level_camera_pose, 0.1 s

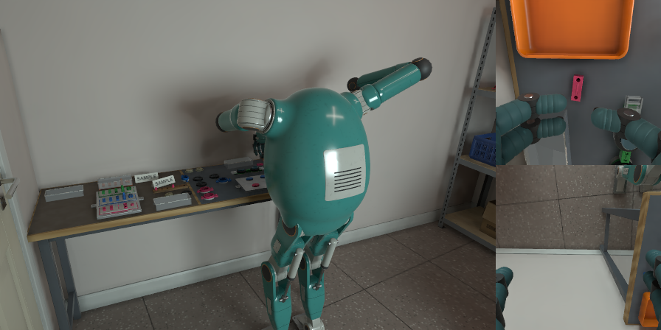R 523 502 1709, 1 100 1, -90 1 -44, 126, tips 0 -75 146, 12 74 147, -12 74 147. L 73 669 1772, -3 100 6, 33 7 -94, 21, tips 0 20 129, 12 -18 131, -12 -18 131. Base. Camera 722, 1 38 93, 100 -1 0
R631625677501600501410501456126t500500500i500500500m500500500 L518667693497600506533507406021t500500500i500500500m500500500 B500500500

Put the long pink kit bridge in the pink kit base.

L519674694497600507529508404021
